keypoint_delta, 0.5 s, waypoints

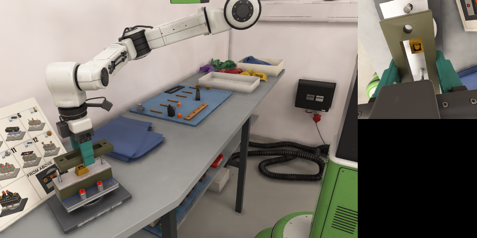R -276 395 619, 2 100 -1, -66 2 75, 56. Base. Camera 1397, -1 42 91, 100 3 0

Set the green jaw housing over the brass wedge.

R500509499492501509505499494 B500500500
